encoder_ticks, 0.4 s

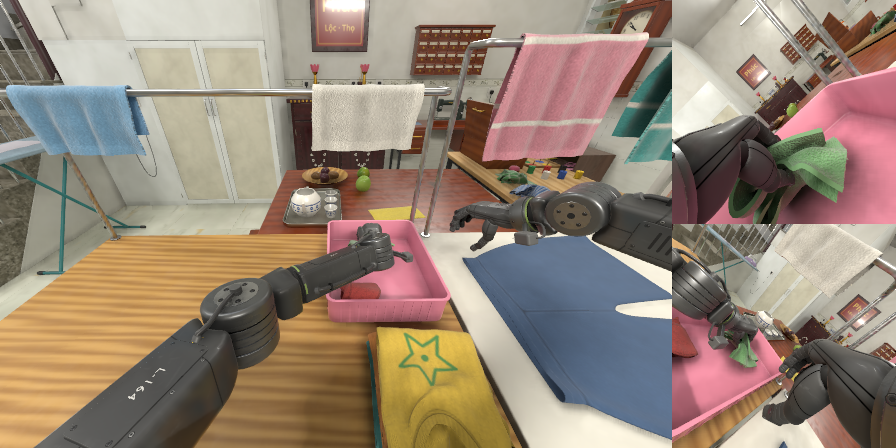R joints 123 68 -120 102 98 -34 4, 585 -285 972, 28 15 -95, 84 45 31, 45, tips 12 11 105, 18 68 106, 4 68 105, -11 68 102, -23 69 92. L joints 77 -9 -86 45 13 -53 77, 726 -109 847, 49 -3 -87, -87 4 -49, 8, tips 5 -24 105, 19 -44 106, 0 -46 107, -12 -44 103, -23 -40 92. Torso joints 590. Base. Head 0 32. Camera 144 -2 1282, 85 0 -53, 0 -100 0
3444,2826,688,3209,3161,1666,2094,45,12,11,105,18,68,106,4,68,105,-11,68,102,-23,69,92,2925,1941,1074,2556,2194,1445,2928,8,5,-24,105,19,-44,106,0,-46,107,-12,-44,103,-23,-40,92,590,0,0,2048,2048,2411

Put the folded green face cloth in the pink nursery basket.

3444,2826,687,3209,3161,1666,2094,45,13,10,105,18,68,106,4,68,105,-10,68,102,-23,69,92,2910,1972,1081,2640,2212,1388,2922,0,16,-64,87,16,-25,97,4,-32,100,-10,-37,100,-23,-40,91,590,0,0,2048,2048,2412
